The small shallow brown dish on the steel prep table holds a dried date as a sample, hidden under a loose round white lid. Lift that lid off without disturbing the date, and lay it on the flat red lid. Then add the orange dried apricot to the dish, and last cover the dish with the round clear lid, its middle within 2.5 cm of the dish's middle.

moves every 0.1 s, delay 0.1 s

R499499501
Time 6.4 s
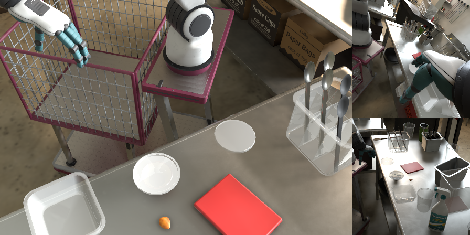C549 R438622409500600500596500471096t515488623i521606624m504606625r487607622e485547467

Rt500499499i500502499
Rt500492497i500509496m500505498r500503499
Rt499485492i500515492m500514492r500509495
Rt501480487i500520486m500516489r500515490
Rt501485488i500518485m500514488r500516488
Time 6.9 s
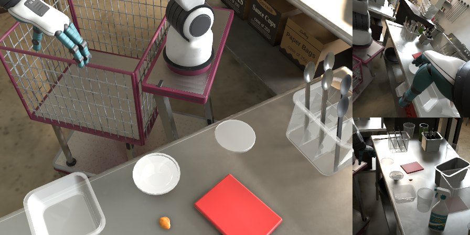C549 R438622408500600500596500471096t515480620i521612622m504612622r487610620e484547467

Rt500491492m500509492
Rm500508494r500508493
Rt500498498r500506495
Rt500500499i500499501m500501500r500502499
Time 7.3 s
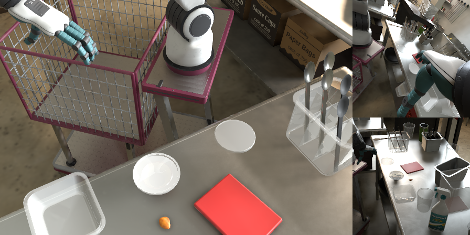C549 R438622408500600500596500471096t515465608i521629607m504628610r487627608e484547467

R503501499t500506505i500490509m500495504r500496504
R507505496t500505505i500490509
R514510490500499500500t500504504i500494504m500495504r500494504
R521515484500498500500t500503502i500497502m500495504r500495504
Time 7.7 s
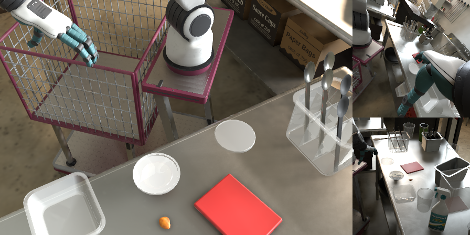C549 R440623407500600500596500471096t515468611i521622614m504626612r487626609e485547467

R526520480499498499500m500495504r500496504
R531524477499497499500t500503502
R532525475500497500500t500503502
R533525475500497500500t500501501r500499500
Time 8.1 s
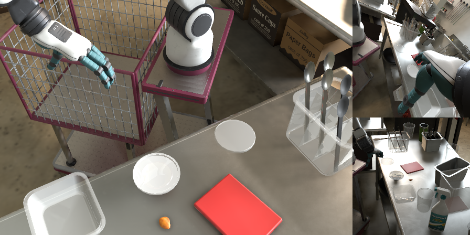C549 R451632398501600500597499474096t515472613i521619616m504620617r487621613e486547463

R533524475499497499500t500502501i500497501m500498501
R533525475499497499500t500501500i500500499m501500500
R533525475499496499500i500501499m500501500
R533525475499496499500m500501500
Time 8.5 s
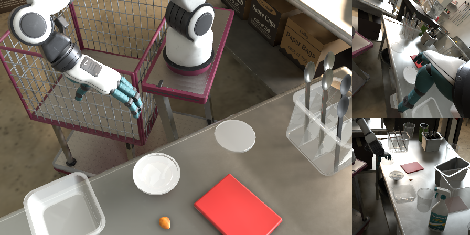C549 R466644386501600500598499479096t515475615i521617616m504619617r487620613e486549457

R532525475499497500500e492509480
R532526476499497500500
R529528478499497499500
R528531479499497499500
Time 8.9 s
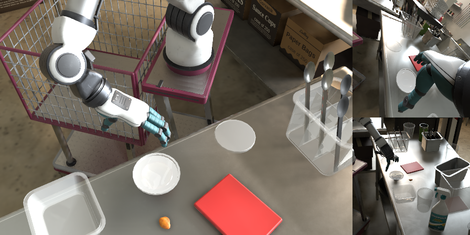C549 R481656374501600500599499484096t515475615i521619615m504620617r487620613e483553448

R521531484
R514529490499499500500
R507524495
R502519499
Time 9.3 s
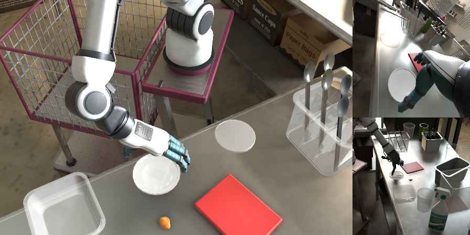C549 R490671366502600500599498487096t515475615i521619615m504620617r487620613e480559437

R500511501
hold
hold
hold
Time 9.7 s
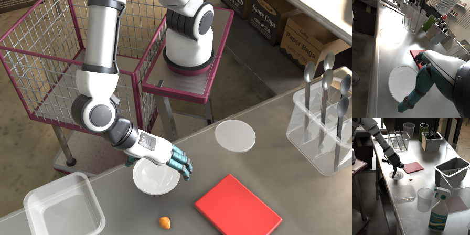C549 R491677366502600500599498488096t515475615i521619615m504620617r487620613e478561434

hold
hold
R499497502
R498497502
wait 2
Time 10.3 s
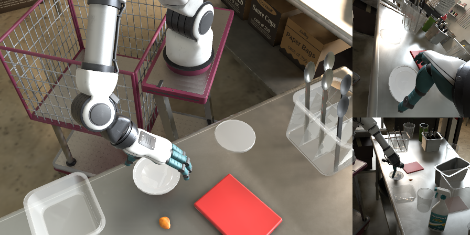C549 R491676366502600499599498488096t515475615i521619615m504620617r487620613e478561435

hold
R500503501
R500508501
R500509501
R499508501500499499500
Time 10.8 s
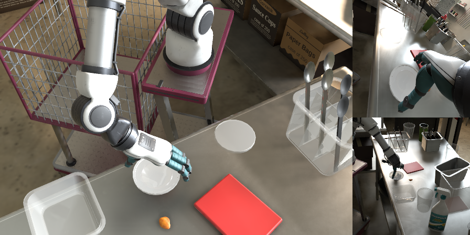C549 R491678366502600499599498488096t515475615i521619615m504620617r487620613e478562434

R499507501
R499504501500500500500
R500501501
hold
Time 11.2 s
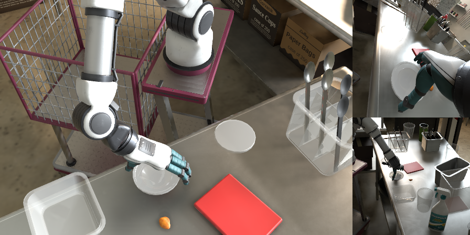C549 R491682366503600500599497488096t515475615i521619615m504620617r487620613e476564432

hold
hold
Rt500507505i500490507m500487507r500488507
Rt500511507
Rt500510506i500488507m500488506r500489506
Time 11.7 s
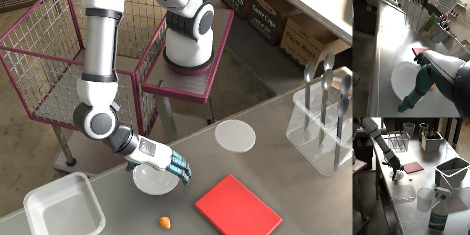C549 R491682366503600500599497488096t515476616i521617617m504617619r487617615e476564431

Rt500503502m500501500r500496502
Rt500497497i500498500m500500499r500497501
Rt500501499i500497501m500498500
hold
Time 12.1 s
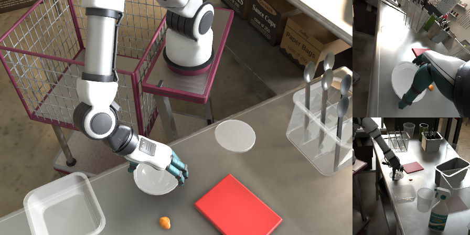C549 R491682366503600500599497488096t515479619i521610622m504611623r488607621e476564432

Rt500506502i500497501m500497501r500498500
Rt500504501
Rt500504501
Rt499503501r500497501
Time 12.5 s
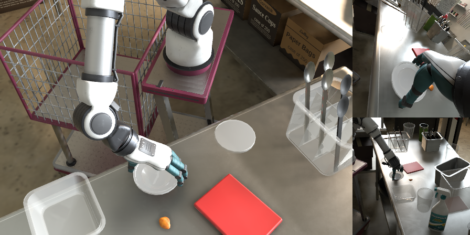C549 R491682366503600500599497488096t516481619i521609622m504609623r487605621e476564431

R500495502
R500489501
R504483499500499500500
R512479495500498500500
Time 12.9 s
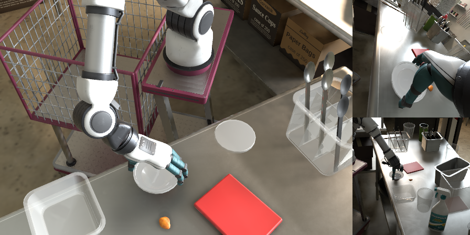C549 R491680366503600500599497488096t515481619i521609622m504609624r487605621e477563432

R524479490500497500500
R535483484500497500500
R543489481500497500500
R547494479500496500500
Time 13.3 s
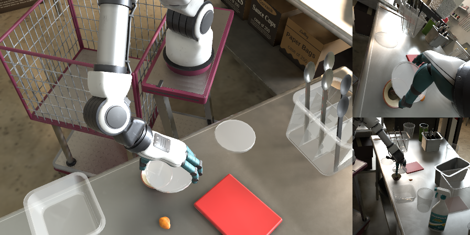C549 R501672361502600500600498492096t515481619i521609622m504609624r487605621e483561432

R548497479500496500500
R547500479499496500500
R543504481499497499500
R539508483500497499500
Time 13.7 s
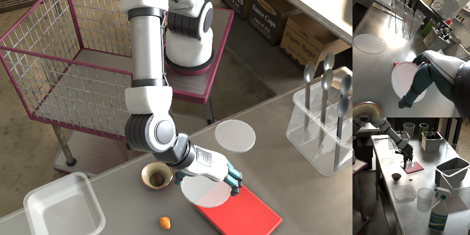C549 R523672351502600500600498498096t515481619i521609622m504609624r487605621e490564424

R531512486500497500500
R524517490499497500500
R515519494499497499500
R507518497
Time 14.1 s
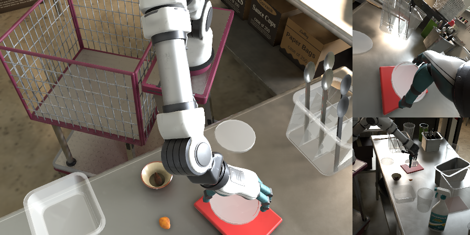C549 R537678344502600501600498503096t515481619i521609622m504609624r487605621e495570415

R502515500499499500500
R500510502
R499505502
R499501501
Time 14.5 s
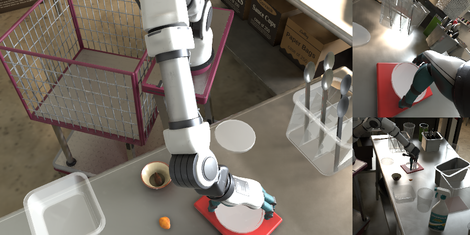C549 R539685343502600500600498505096t515481619i521609622m504609624r487605621e495574410

hold
hold
Rt498504501r501499500
Rt499502501i500499501m500499501
R499499501t501500500i500499500m500499500r500499500
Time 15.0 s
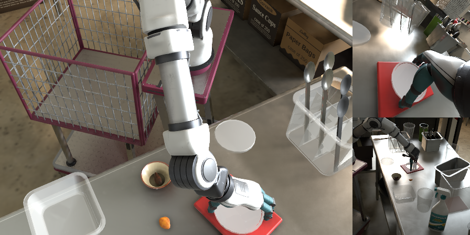C549 R539686343502600500600498505096t515481619i521610622m504609624r488605621e495574410

Rt499498499i500502499m500502499r500502500
Rt500496498i500505497m500504497r500504499
R500494502t501492495i500515490m500512492r500516491
R500487502i500511492r500513492
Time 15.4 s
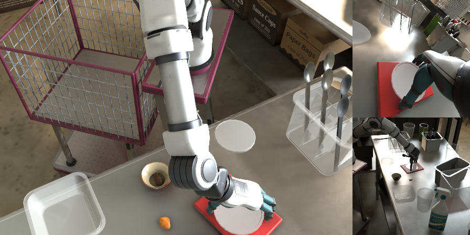C549 R539686343502600500600498505096t515477617i521614620m504613622r488609620e495575410

R497479501t499495497m500508495r500509494
R494472500t499498499r500506496
R487470499t499499499m500502499
R478474497m500501499
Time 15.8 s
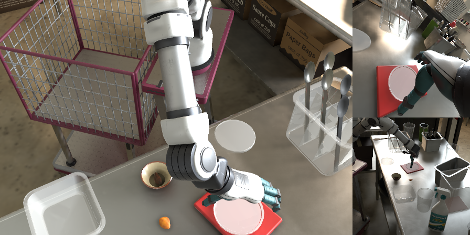C549 R538676343502600500600498505096t515470613i521623613m504623615r488622611e495571414

R474481496
R477488498
R485494499
R493497500
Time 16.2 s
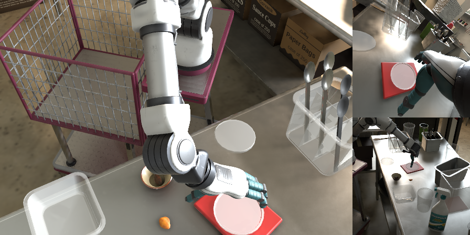C549 R528670341502600500600498505096t515470613i521623613m504623614r487624610e493569417

hold
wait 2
Rt500501501i499499501m500499500
Rt500504503i498495504m500485503r500491504
Rt501509507i496489508m500445496r500459506
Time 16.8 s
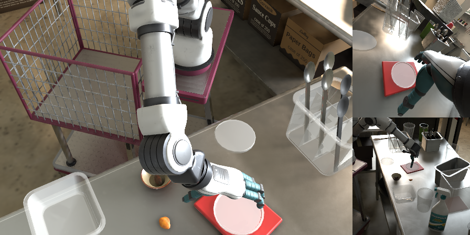C549 R527669341502600500600498505096t515471613i521622614m504622614r487624611e492569417

Rt500514508i495485509m501431475r501425481
Rt500513507i496487507m502445461r502432456
Rt501509504r501465453
Rt500504502i499498501m501493487r501492474
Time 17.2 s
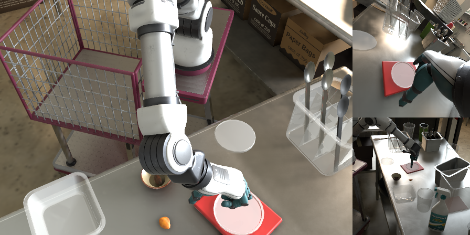C549 R527670341502600500600498505077t515485622i516607623m505547585r489543582e492569417

Rm501498493
Rr501500498
R495499500500499500500t500512502i500489502
R488499499t500514501i500488501r500500499
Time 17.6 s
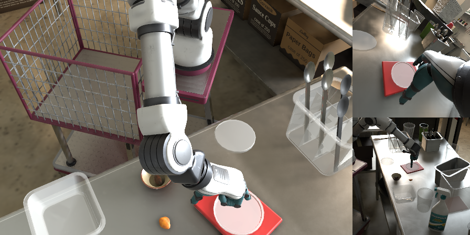C549 R527670341502600500600498505071t515488623i515604624m506544575r490540567e492569417

R477499497500498500500t500513501i500489500
R466500495500496500500i500494497
R459504493500495501500i500491487
R455509493500494501500t500500497i501488483
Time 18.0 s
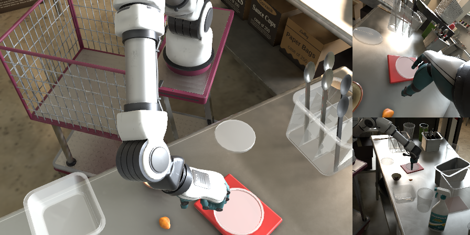C549 R515670339502600500599498510047t515504626i515588624m506543575r490540566e488571415

R456515493500494501500t500505493i501490486
R465521494500495501500t500511485i500497494
R475525496500495501500t500510484i500497498
R487525499500495501500t500509490i500499500
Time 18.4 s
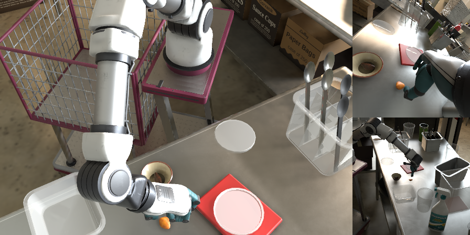C549 R498679335501600500598499518032t516513614i516577608m506543575r490540566e481580410

R495522501500496501500t500499503i501495499m500500498r500500499
R499516501t500500501i500499500m500500499r501500500
R499509501t500500498i500499500r501500500
R499503501t500504496i500498500m500500498r500500498
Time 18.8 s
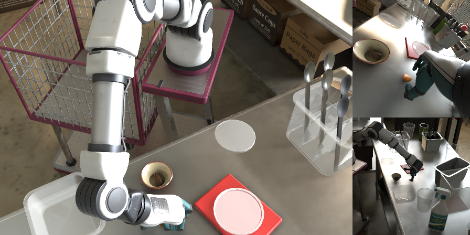C549 R496688335500600501597500523028t516516611i517573607m506544574r490540566e478586406

Ri500498499m500500497r499500497
Rt500500498i500502500m500500501r499500501
Rt501501499
R499499501r500500502
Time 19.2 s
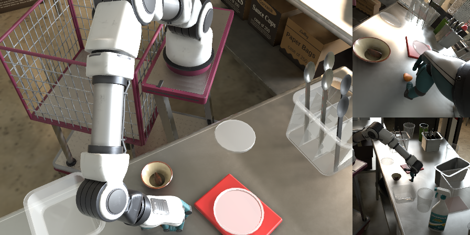C549 R496689335500600501597500523025t516518607i517573607m506543573r490540565e478587405

R499501502t500501500
R499503502
R499503501
R499502501
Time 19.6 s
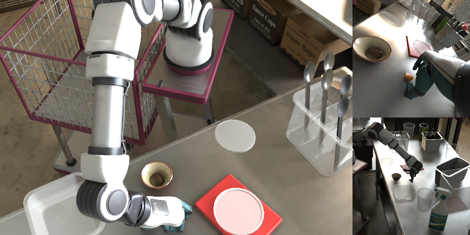C549 R496690335500600501597500523025t516520607i517575607m506544574r490540566e478587405

R499502501
R499503502
R499503501
R500502501
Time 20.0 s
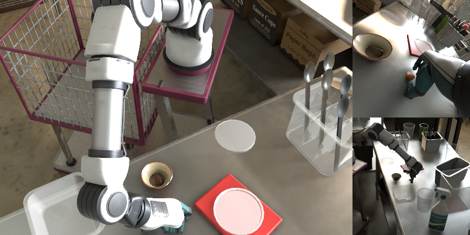C549 R496692335500600501597500523025t516520607i517575607m506544574r490540566e478588405

R500502501
R499502501
hold
Rt501500500
Ri500499501
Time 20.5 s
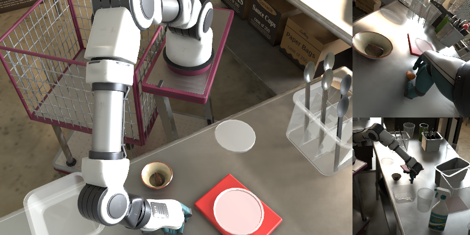C549 R496693335500600501597500523025t517520606i517575607m506544574r490540566e477589404

Rt501499500
Rt500504500i500496501
R499500502i500496501
Ri500496501
Ri500496501
Rt500502500i500496501
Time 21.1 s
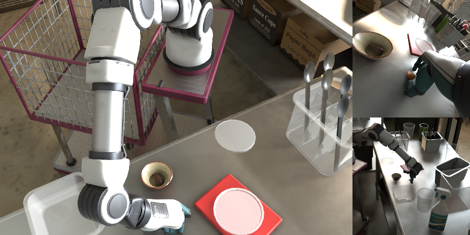C549 R496693335500600501597500523019t517523606i517570607m506544574r490540566e477589404

Rt501502500i501496501
Rt501503500i501496501
Rt500503500i500496500
Rt500503500i500496500
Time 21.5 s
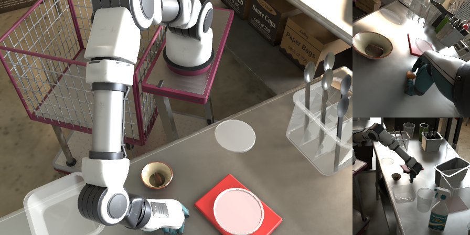C549 R496693335500600501597500523013t517526606i518565607m506544574r490540566e477589404

Rt500501500i500498500
Rm500500499
Rt500501499i500498499m500500497r500500497
Rt500503499i500496499
Rm500500497r500500497
